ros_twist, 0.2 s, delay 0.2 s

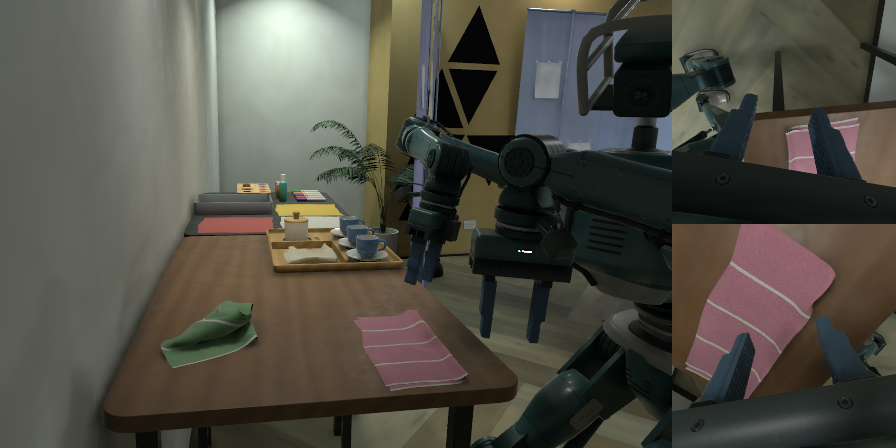R 406 -53 904, 21 2 -98, -72 -67 -17, 55. L 399 245 929, 3 -2 -100, 95 -32 3, 46. Base. Camera 728 794 1185, -19 -96 -21, -98 19 2

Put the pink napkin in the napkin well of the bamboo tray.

right_twist: {linear: {x: 0.012, y: 0.046, z: 0.010}, angular: {x: -0.08, y: 0.11, z: 0.62}}
right_gripper: {position: 0.055}
left_twist: {linear: {x: 0.000, y: 0.000, z: 0.000}, angular: {x: 0.00, y: 0.00, z: 0.00}}
left_gripper: {position: 0.046}
cmd_vel: {linear: {x: 0.000, y: 0.000}, angular: {z: 0.00}}
